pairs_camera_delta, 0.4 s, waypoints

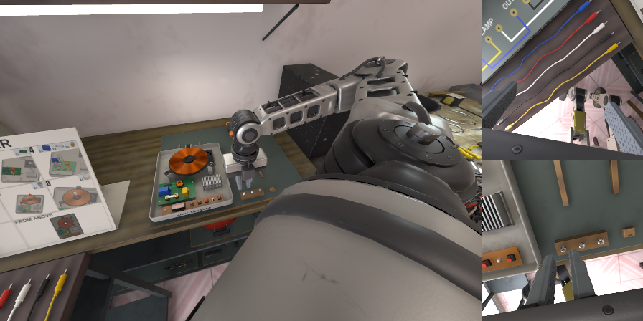R 9 74 502, -1 71 70, 97 -18 19, 18. L -468 209 81, 0 71 71, 62 -56 56, 110. Base. Head -52 45. Camera 1286, 0 -71 -71

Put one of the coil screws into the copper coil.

R: position x=+1 y=+31 z=+25 rotation rx=+0.4 ry=+0.2 rz=+0.0 | L: position x=+0 y=+0 z=+0
